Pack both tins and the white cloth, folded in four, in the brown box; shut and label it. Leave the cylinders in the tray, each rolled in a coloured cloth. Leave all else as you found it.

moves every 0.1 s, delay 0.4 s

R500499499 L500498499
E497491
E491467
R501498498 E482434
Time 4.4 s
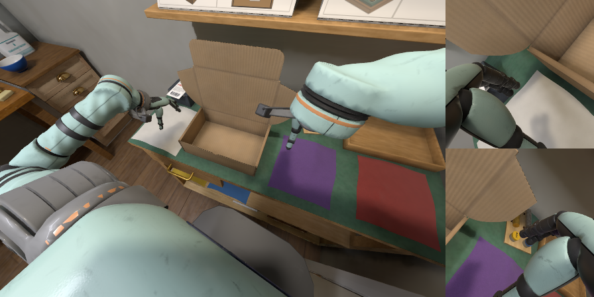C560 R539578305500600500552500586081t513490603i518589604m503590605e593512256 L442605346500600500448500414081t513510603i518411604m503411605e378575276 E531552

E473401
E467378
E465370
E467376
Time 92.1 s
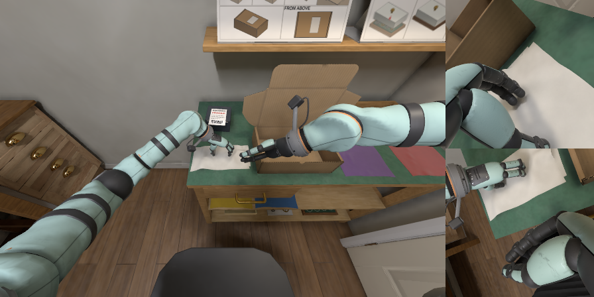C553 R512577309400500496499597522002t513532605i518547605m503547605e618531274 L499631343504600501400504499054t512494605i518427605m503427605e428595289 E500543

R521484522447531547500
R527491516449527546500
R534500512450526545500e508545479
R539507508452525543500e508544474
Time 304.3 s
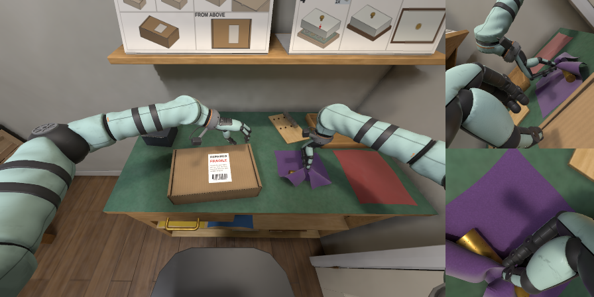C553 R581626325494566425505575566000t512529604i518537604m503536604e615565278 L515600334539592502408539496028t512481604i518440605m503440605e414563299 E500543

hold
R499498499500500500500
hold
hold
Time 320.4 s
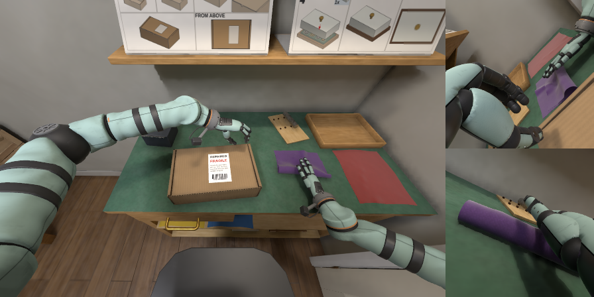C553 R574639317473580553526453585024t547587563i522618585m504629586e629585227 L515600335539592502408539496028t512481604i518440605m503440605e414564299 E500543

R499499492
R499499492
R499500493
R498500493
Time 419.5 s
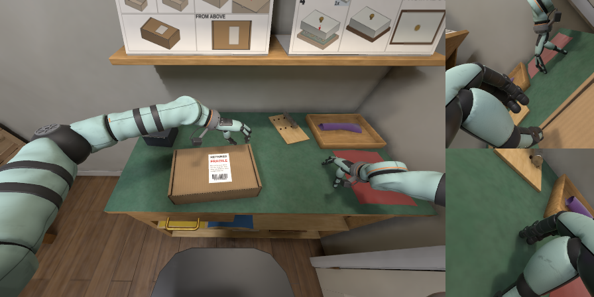C553 R607634321500600503503497600081t512489603i518588605m503591605e634546244 L516601335539592502408539497028t512481604i518440605m503440605e414564299 E500543

R515492500t499500500m499501499
R518494499t498499500
R520496499499500499500
R520497499
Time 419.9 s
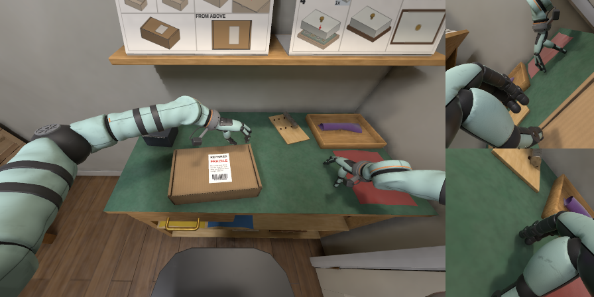C553 R609632321499600502502498600081t515490604i518588605m505588606e634544243 L516601335539592501408539497028t512481604i518440605m503440605e414564299 E500543

R520497500t499500500
R520498499
R519499499
R517500499
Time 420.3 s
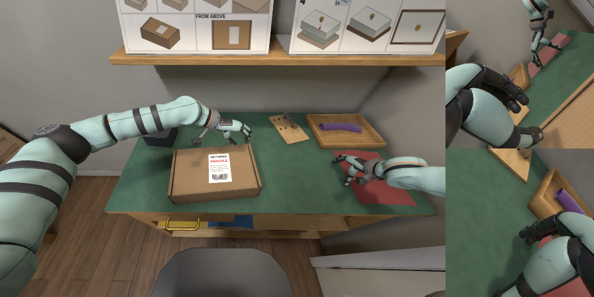C553 R618631321500600502502498600081t513489603i518588605m504590605e633541241 L516601335539592502408539497028t512481604i518440605m503440605e414564299 E500543

R515501499
R511503499
R506504499
hold
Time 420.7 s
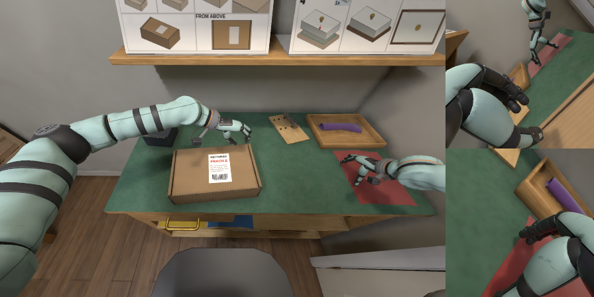C553 R627631321500600502502498600081t513490603i518588605m504590605e633540241 L516601335539592502408539497028t512481604i518440605m503440605e414564299 E500543

R500499499
hold
hold
hold
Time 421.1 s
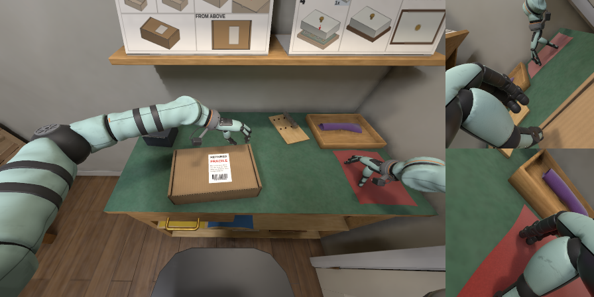C553 R630633321500600502502498600081t513490603i518588605m504590605e633541242 L516601335539592502408539497028t512481604i518440605m503440605e414564299 E500543

R499499499
R499500499
R498501499
R498501499
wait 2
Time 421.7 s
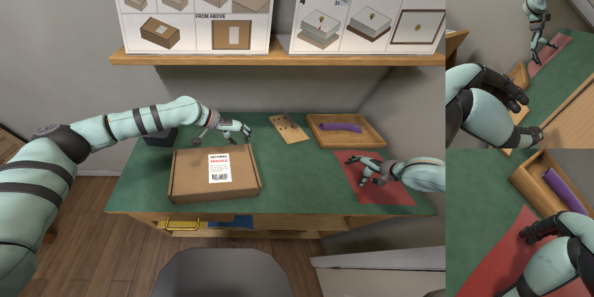C553 R630633322500600502502498600081t513490603i518588605m504590605e633541242 L516601335539592502408539497028t512481604i518440605m503440605e414564299 E500543

hold
R499500499
hold
Rm499500501
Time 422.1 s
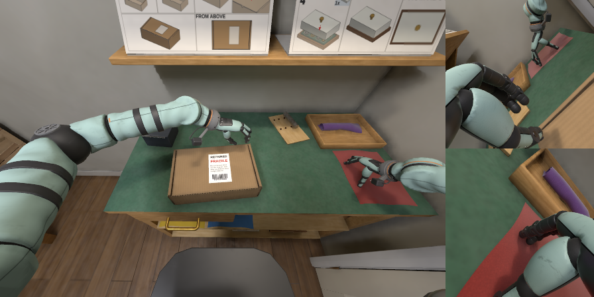C553 R630634322500600502502498600081t513489603i518588605m504589605e634542242 L516601335539592502408539497028t512481604i518440605m503440605e414564299 E500543

hold
hold
Rt501500500
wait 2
R498501498m499501500
R496501498
R494500499
R493500499
R492500498m502500500
R490500498
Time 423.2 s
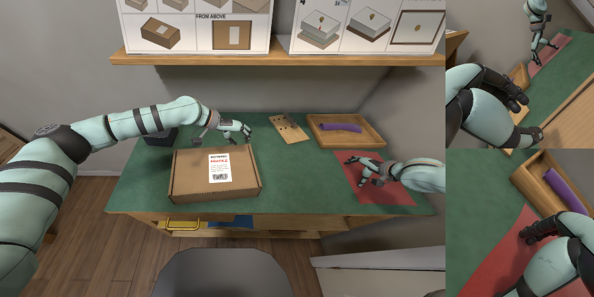C553 R630634322500600502502498600081t513489603i518588605m503590605e634542242 L516601335539592502408539497028t512481604i518440605m503440605e414564300 E500543

R490500498
R491500498m503499500
R492500499t502501500m503498500
R493500499
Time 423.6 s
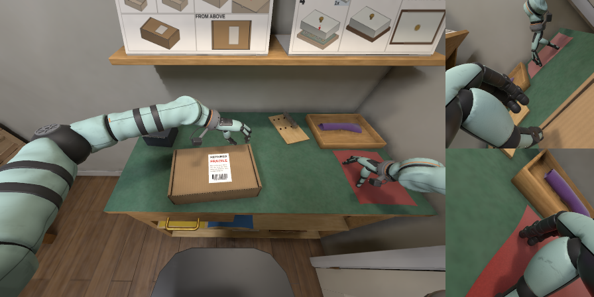C553 R628634322501600502503498600081t512489603i518588605m502591605e633542242 L516601335539592502408539497028t512481604i518440605m503440605e414564299 E500543

R494500498
hold
Rm501498501
R498500499t502501500m501497501
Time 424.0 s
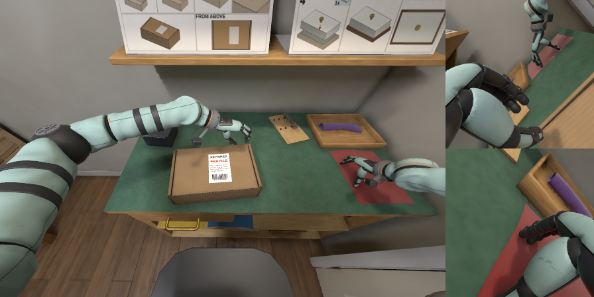C553 R625634322500600502502498600081t512489603i518588605m503591605e634543242 L516601335539592502408539497028t512481604i518440605m503440605e414564299 E500543

hold
Rt502502500
hold
Rt501503501
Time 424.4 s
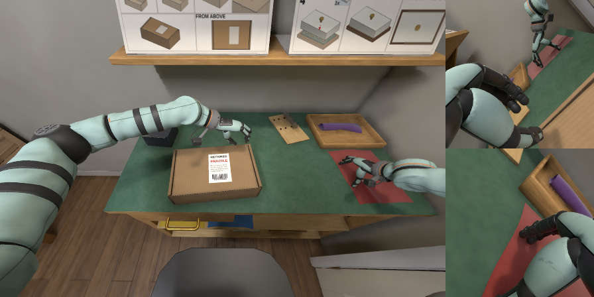C553 R624634321500600502503498600081t513490603i518588605m503591605e634543242 L516601335539592502408539497028t512481604i518440605m503440605e414564299 E500543

Rt500503501m501497501
Rt500504501
Rt500505501m502496501
Rt500504500
Rt499502500
hold
Rt499502500
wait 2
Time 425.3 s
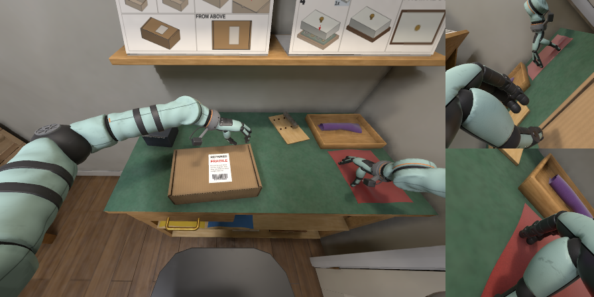C553 R624634322500600502503498600081t514492603i518588605m504590605e634543242 L516601335539592502408539497028t512481604i518440605m503440605e414564299 E500543

hold
Rm501496502
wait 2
Rm501496501
Rt499497501
Rt500496501m501496500
hold
Rt500495499
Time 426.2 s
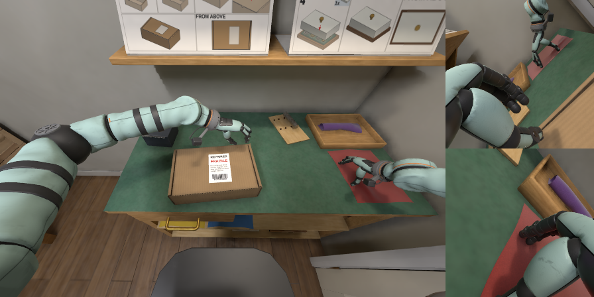C553 R625634322500600502503498600081t513494603i518588605m504590606e634543242 L516601335539592502408539497028t512481604i518440605m503440605e414564299 E500543

Rt500495498
hold
R499500498501500500500m501497500
R498500498
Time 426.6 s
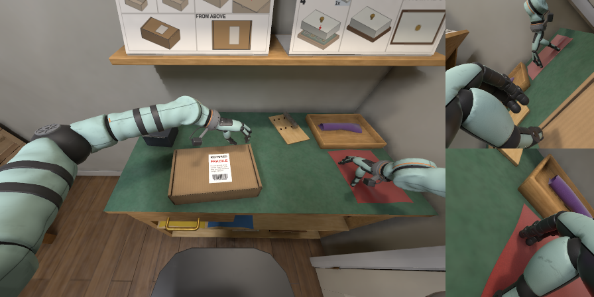C553 R624634322500600502503498600081t513492604i518588605m504589605e634543242 L516601335539592501408539497028t512481604i518440605m503440605e414564299 E500543

R496500498
R493500497m500499501
R491500497
R491500498t501501501
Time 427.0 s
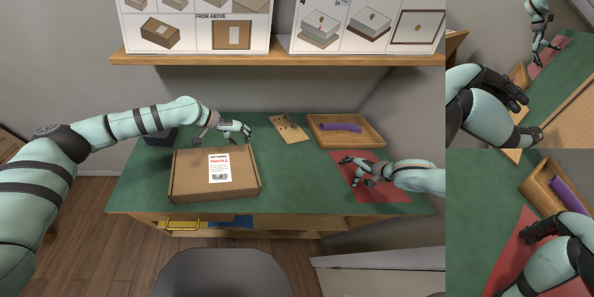C553 R624634322500600503503497600081t513488602i518588605m504588605e634543241 L516601335539592502408539497028t512481604i518440605m503440605e414564299 E500543

R490500498
R489500498500500501500t501502501m502499500
R489501498t503502501
R489501498t504503501
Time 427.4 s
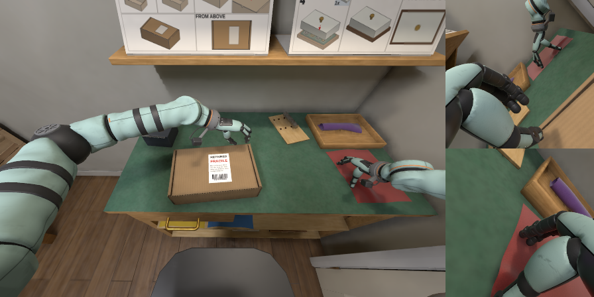C553 R622634321501600503503497600081t512487602i518588605m503589605e634543241 L516601335539592502408539497028t512481604i518440605m503440605e414564299 E500543

R488500498
R489500499t506503502
R490500499t507503502m501500501
R491500499
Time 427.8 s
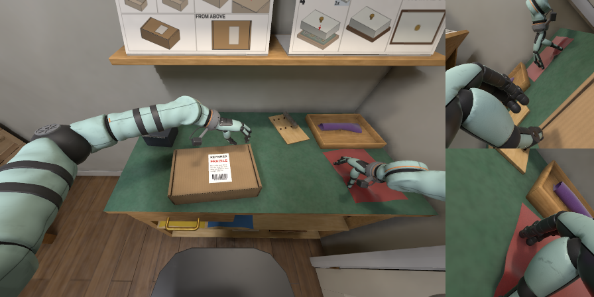C553 R618634321500600503503497600081t509488602i518588605m503589605e634544241 L516601335539592502408539497028t512481604i518440605m503440605e414564299 E500543

R491501499t508503501m501500500
R493501499t507503501
hold
Rt508503501
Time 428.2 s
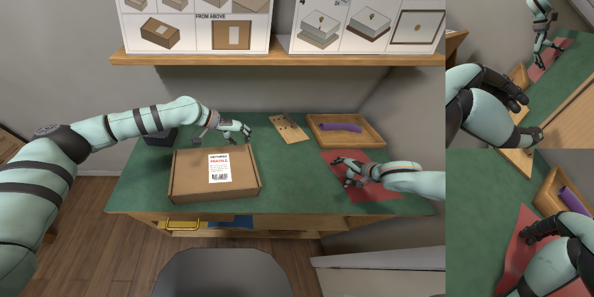C553 R615634321500600503503497600081t511489603i518588605m504589606e634544242 L516601335539592502408539497028t512481604i518440605m503440605e414564299 E500543

hold
Rm500499500
hold
Rt508503501
Rt508504501
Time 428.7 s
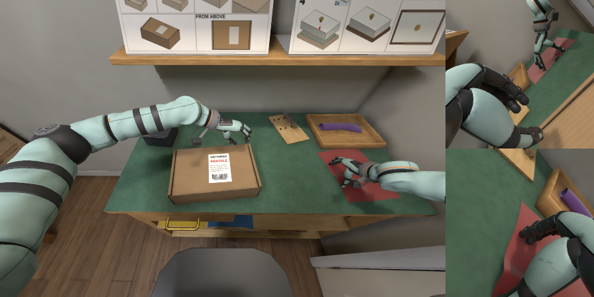C553 R613634321500600502502498600081t512489603i518588605m504590605e634545242 L516601335539592502408539497028t512481604i518440605m503440605e414564299 E500543

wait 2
Rt507505502
hold
Rt507506502m500499501
R498501499
Rm500501500
R498499499t507505501
R498496499500500500500
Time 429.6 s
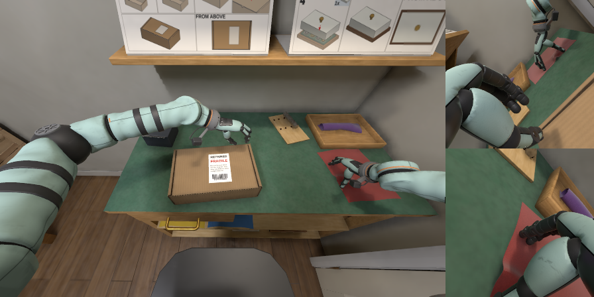C553 R613634321500600502502498600081t513490603i518588605m504589605e634545242 L516601335539592502408539497028t512481604i518440605m503440605e414564300 E500543

R499493498499500500500
R500491494498500500500t501501500
R501492489498499500500t495496499
R501494487498499500500t494495499
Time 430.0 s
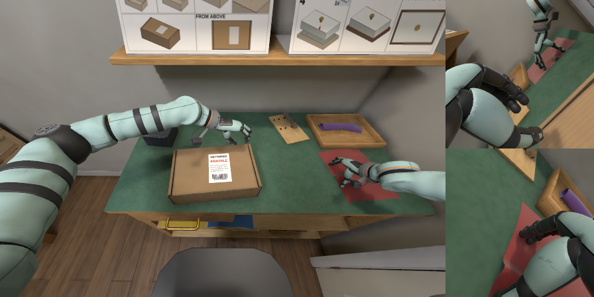C553 R613633320500600502502498600081t518494604i518588605m504590605e634544242 L516601335539592501408539497028t512481604i518440605m503440605e414564299 E500543

R502496487497499500500t494495499
R502498487497499500500
R501499487497500500500
R501500488
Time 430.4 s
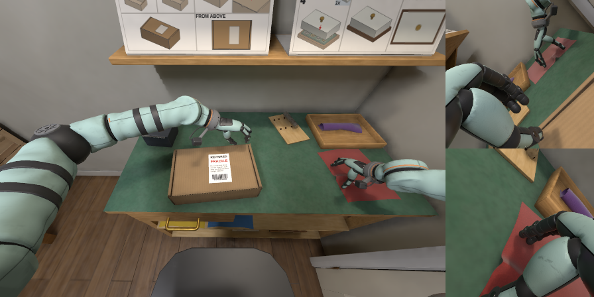C553 R614631316500600499501501600081t516492604i518588605m504590605e634540240 L516600335539592502408539497028t512481604i518440605m503440605e414564299 E500543

R501501491499500500500
R500503494
R499502496
R499500498
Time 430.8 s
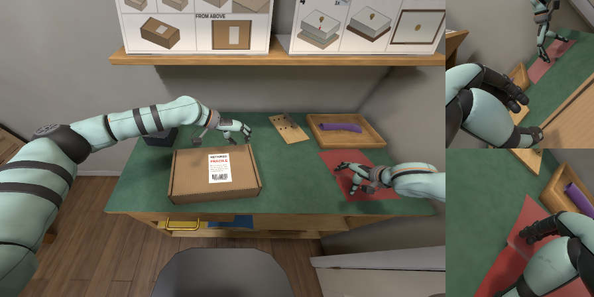C553 R615631311500600495500505600081t513489603i518588605m504590605e633537238 L516601335539592502408539497028t512481604i518440605m503440605e414564299 E500543

hold
hold
hold
R499499499
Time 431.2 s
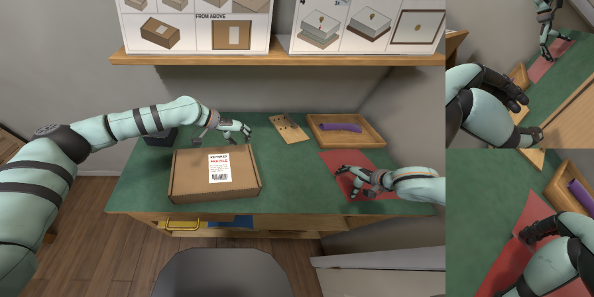C553 R615632310500600494500506600081t513489603i518588605m504590605e633537237 L516601335539592502408539497028t512481604i518440605m503440605e414564299 E500543

hold
hold
R499499499
R499500499
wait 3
Rm499499500
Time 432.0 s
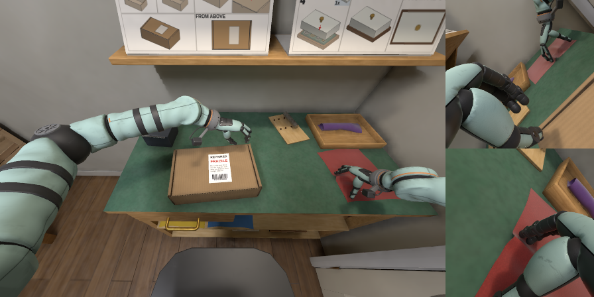C553 R615633310500600494500506600081t513489603i518588605m504590605e633538238 L516601335539592502408539497028t512481604i518440605m503440605e414564299 E500543

hold
R499500498
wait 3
R498499499
R496500499
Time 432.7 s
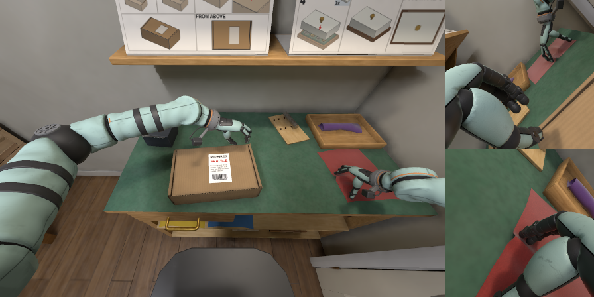C553 R615633310500600494500506600081t513490603i518588605m503590605e634538238 L516601335539592502408539497028t512481604i518440605m503440605e414564299 E500543

R494500499
R492500498m501499501
R490500498m502499501
R489500498
R488500498m503498501
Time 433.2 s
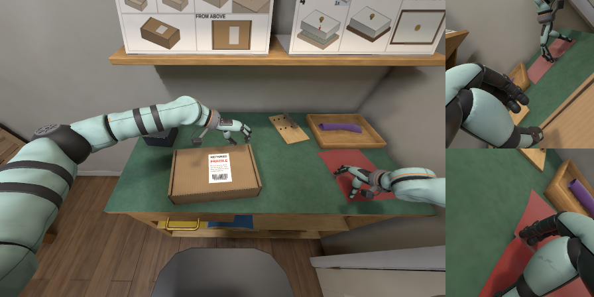C553 R614633310500600495501505600081t513490603i518588605m502590605e633538238 L516601335539592502408539497028t512481604i518440605m503440605e414564299 E500543

R487500498499499501500m504498501
R487501498
R487501498m504497501
R487501498m504497501
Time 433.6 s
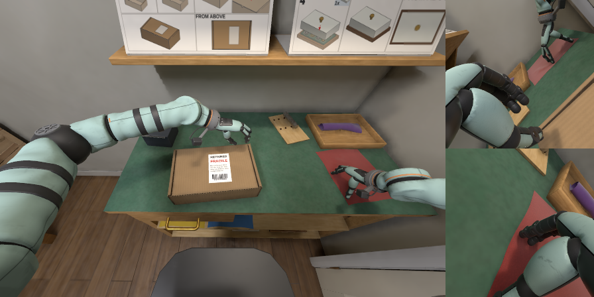C553 R610633310500600495501505600081t513490603i518588605m501591605e634539238 L516601335539592502408539497028t512481604i518440605m503440605e414564299 E500543

R486500498m504497501
R486501497
R487501497
R486501498m503497501
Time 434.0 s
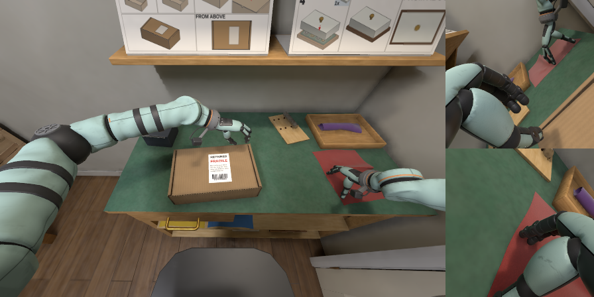C553 R606633310500600495501505600081t513490603i518588605m502591605e634540239 L516601335539592502408539497028t512481604i518440605m503440605e414564300 E500543

R487500498
R487500498
R488501498m503497501
R489501498
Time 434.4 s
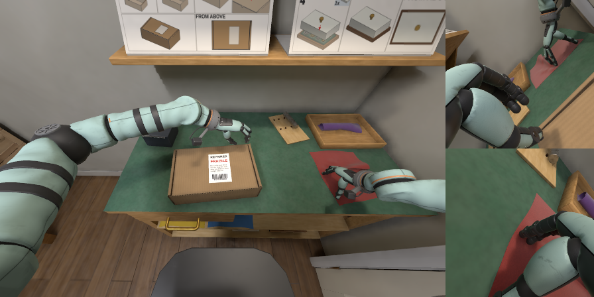C553 R601633310500600495501505600081t513490603i518588605m503590605e634542240 L516601335539592502408539497028t512481604i518440605m503440605e414564300 E500543

R489500497
R490500498
R491501498
R493501498m502498500
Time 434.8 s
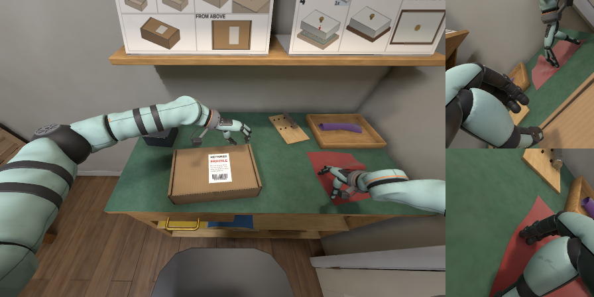C553 R597633310500600495501505600081t513490603i518588605m504589605e634544241 L516601335539592502408539497028t512481604i518440605m503440605e414564299 E500543

hold
Rm502498500
hold
hold
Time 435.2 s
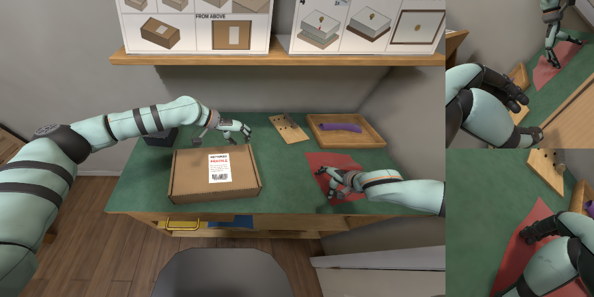C553 R594633309500600495501505600081t513490603i518588605m504589606e634545242 L516601335539592502408539497028t512481604i518440605m503440605e414564299 E500543

R498497499500498500500m501499501
R499493501500497500500
R501491506501497500500m499501500
R503491509502497500500
R504493511502498500500
R505495513503499500500m499501500
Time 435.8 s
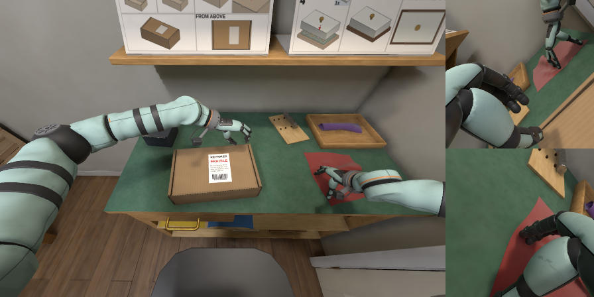C553 R594632309500600495499505600081t513490603i518588605m505588606e634544241 L516601335539592501408539497028t512481604i518440605m503440605e414564299 E500543

R505497513503499500500
R504497511502499500500
R503497509
R502497506501500500500
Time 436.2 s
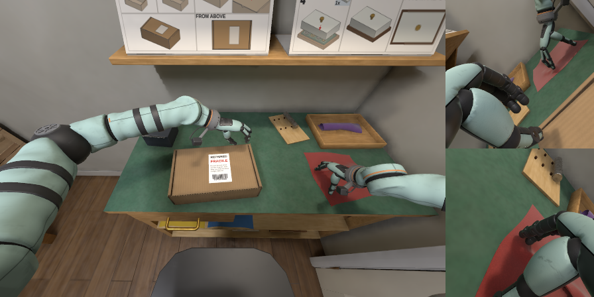C553 R596630314500600497495503600081t513490603i518588605m504589605e634544242 L516601335539592502408539497028t512481604i518440605m503440605e414564299 E500543

R501498502
R500498500501500500500
hold
hold
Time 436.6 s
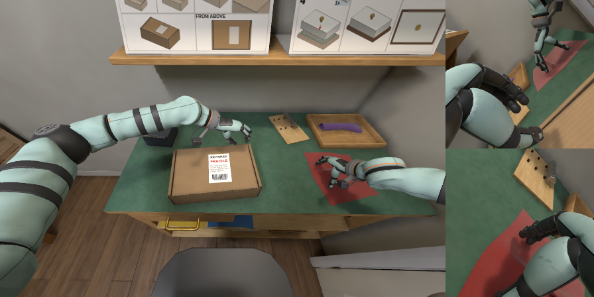C553 R598629319500600500494500600081t513490603i518588605m504590606e634545243 L516601335539592502408539497028t512481604i518440605m503440605e414564299 E500543

hold
hold
Rt500499499i500502499
Rt500494498i500508497m500504498
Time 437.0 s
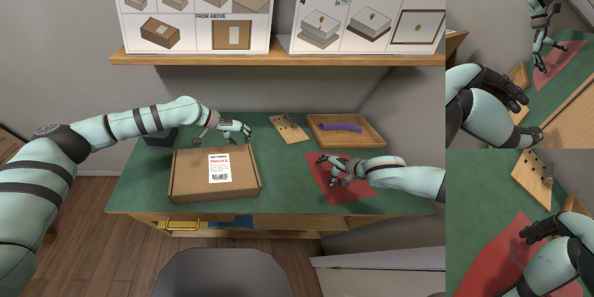C553 R598629320500600501494499600081t513490603i518588605m504590606e634545243 L516601335539592502408539497028t512481604i518440605m503440605e414564299 E500543

Rt498487493i500516491m500511493
Rt498483489i500518488m500517488
Rt500484488i500516489m500517488
Rt502490491i500511491
Ri500506494m500506495
hold
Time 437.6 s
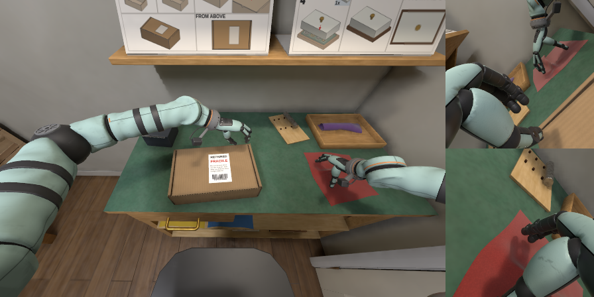C553 R598629320500600501494499600081t511479598i518600599m504599600e634545243 L516601335539592502408539497028t512481604i518440605m503440605e414564299 E500543

hold
Rt499500499
R499500499t500500499
R499503499
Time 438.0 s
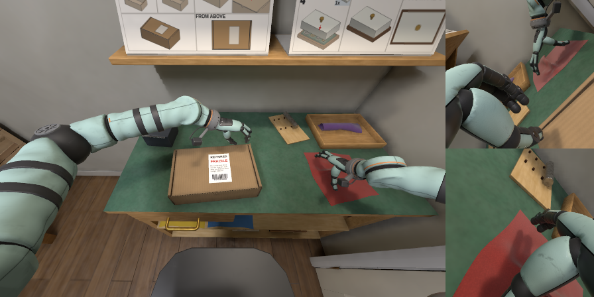C553 R598629320500600501494499600081t513469590i518610590m504610591e634545243 L516601335539592502408539497028t512481604i518440605m503440605e414564299 E500543

R500506499
R500508499
R500509498
R500509498
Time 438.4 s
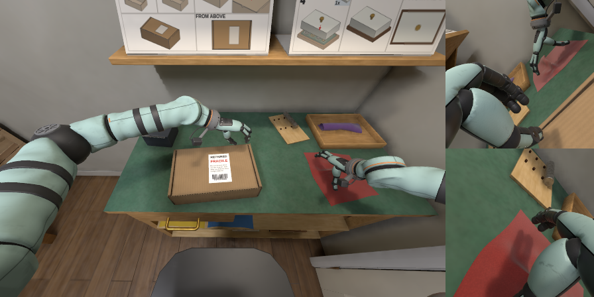C553 R598630320500600501494499600081t513469589i518610590m504611591e634546244 L516601335539592502408539497028t512481604i518440605m503440605e414564299 E500543

R500507499
R500504499
R500502499
R499500499
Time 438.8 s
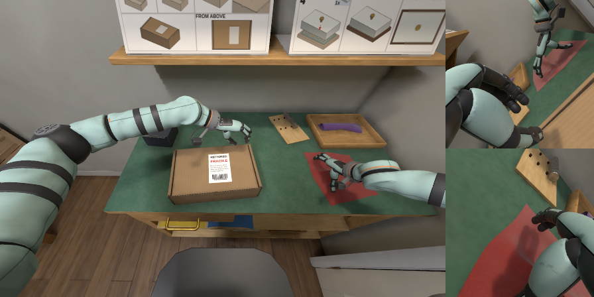C553 R599635320500600501494499600081t513469589i518610590m504611591e634549244 L516601335539592502408539497028t512481604i518440605m503440605e414564299 E500543

hold
hold
hold
R499499499
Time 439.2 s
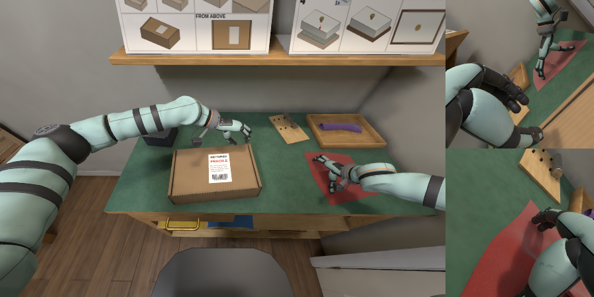C553 R599636320500600501494499600081t513469589i518610590m504611591e634550244 L516601335539592502408539497028t512481604i518440605m503440605e414564299 E500543

R499500499
hold
R499499499
R499499499
R499500499
hold
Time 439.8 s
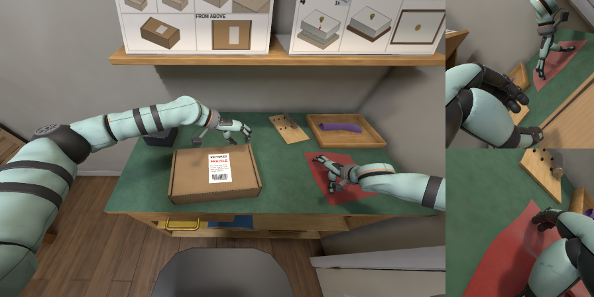C553 R599637320500600501494499600081t513469589i518610590m504611591e634551244 L516601335539592502408539497028t512481604i518440605m503440605e414564299 E500543

R500499499
R500499499
R499500499t499500500
hold
R500500499
